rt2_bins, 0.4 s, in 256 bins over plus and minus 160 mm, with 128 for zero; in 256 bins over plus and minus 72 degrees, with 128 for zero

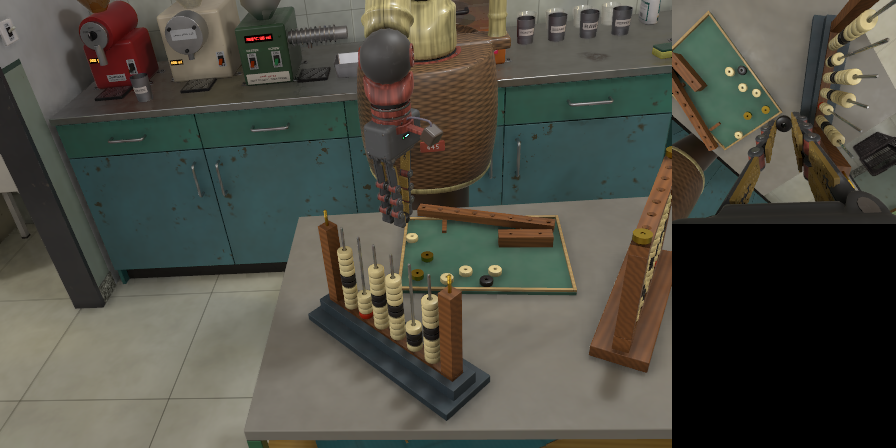R 651 -88 217, -1 1 -100, 78 -62 -2, 24. Base. Camera 1549 -79 781, -83 -12 -54, -6 99 -12

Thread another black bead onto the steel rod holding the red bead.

0 168 83 165 128 128 120 219 128 128 128
